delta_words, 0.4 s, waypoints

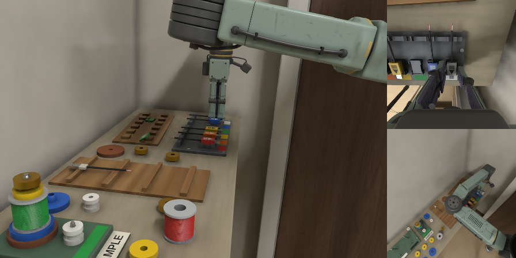R 78 233 912, 0 100 0, 15 0 99, 26. Base. Camera 276, 1 30 95, 100 -4 0

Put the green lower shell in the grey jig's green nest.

R left 17 up 22 tipnear 1 ccw 16 open 40 B500500500
